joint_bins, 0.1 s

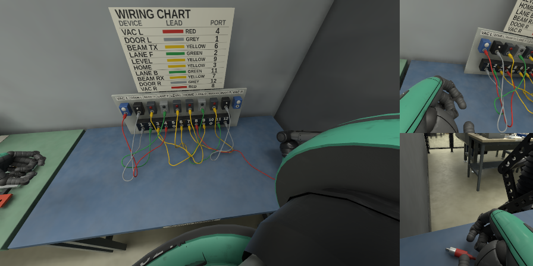R joints -36 81 -6 86 95 -96 -121, 85 -537 28, -47 -31 -83, -58 82 1, 11, tips 17 29 106, 17 66 108, 7 44 74, -10 41 66, -21 39 60. L joints 28 67 -29 87 121 -59 -3, 481 288 224, -22 -73 -65, -97 24 5, 11, tips 18 -28 106, 17 -65 108, 6 -43 74, -10 -40 66, -21 -39 60. Torso joints 386. Base. Head -28 45. Camera 79 -38 597, 61 -33 -72, -47 -88 1

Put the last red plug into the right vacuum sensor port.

134 123 123 125 122 127 125 30 128 128 128 128 128 128 128 128 128 128 128 128 128 128 128 128 128 128 128 128 128 128 32 128 128 128 128 128 128 128 128 128 128 128 128 128 128 128 128 128 128 128 128 128
